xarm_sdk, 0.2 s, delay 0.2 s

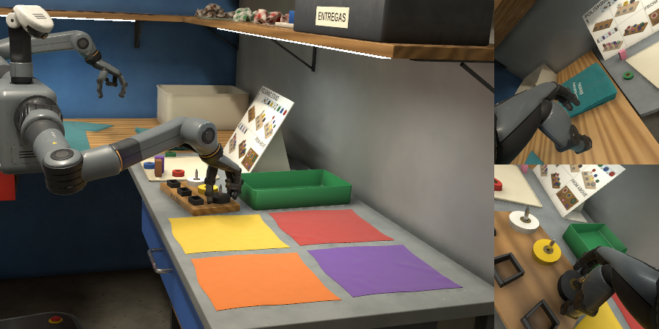R 514 -437 38, 0 1 -100, 94 33 0, 67, tips 17 4 124, 27 87 125, 6 87 124, -13 41 66. L 420 398 208, 1 0 -100, -100 -5 -1, 65, tips 17 -6 124, 27 -87 124, 6 -88 124, -13 -40 67. Base. Camera -193 -1966 549, 44 86 -24, 89 -44 5
right.set_servo_cartesian([513.5, -437.3, 37.5, 179.8, -0.3, 109.5])
right.set_gripper_position(591)
right.move_thumb(17.3, 4.0, 123.7)
right.move_index(27.3, 87.3, 124.7)
right.move_middle(5.6, 87.2, 124.4)
right.move_ring(-13.2, 40.6, 66.0)
left.set_servo_cartesian([420.4, 398.1, 207.7, -179.5, 0.1, -87.2])
left.set_gripper_position(572)
left.move_thumb(17.2, -6.2, 123.5)
left.move_index(27.2, -86.9, 124.5)
left.move_middle(5.6, -87.6, 124.5)
left.move_ring(-13.1, -40.3, 66.9)
base.move(0.0, 0.0, 0.0)

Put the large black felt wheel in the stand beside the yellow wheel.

right.set_servo_cartesian([513.4, -436.6, 68.3, 179.6, -0.3, 109.5])
right.set_gripper_position(324)
right.move_thumb(17.2, 25.1, 122.7)
right.move_index(26.0, 75.7, 124.7)
right.move_middle(5.6, 75.6, 123.4)
right.move_ring(-13.2, 40.7, 62.0)
left.set_servo_cartesian([420.5, 398.0, 207.7, -179.5, 0.1, -87.2])
left.set_gripper_position(567)
left.move_thumb(17.1, -6.3, 123.5)
left.move_index(27.6, -87.0, 124.5)
left.move_middle(5.6, -87.8, 124.5)
left.move_ring(-13.2, -39.9, 66.8)
